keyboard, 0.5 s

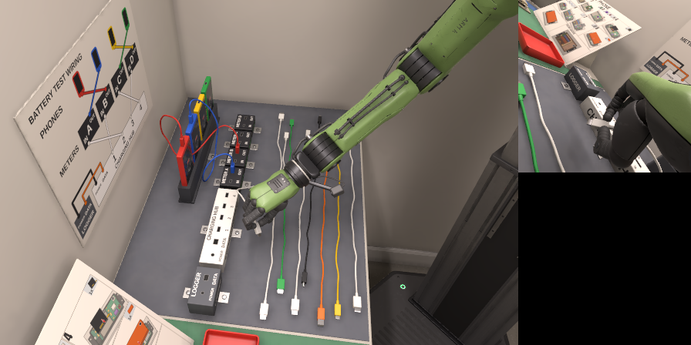R -12 769 561, -42 90 -15, -71 -42 -56, 2, tips 18 34 106, 19 57 108, 7 45 64, -10 42 57. Base. Camera 824, 0 73 69, 100 0 0

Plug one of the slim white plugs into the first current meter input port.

> a6 r11 w51 i14 q12 j11 x2
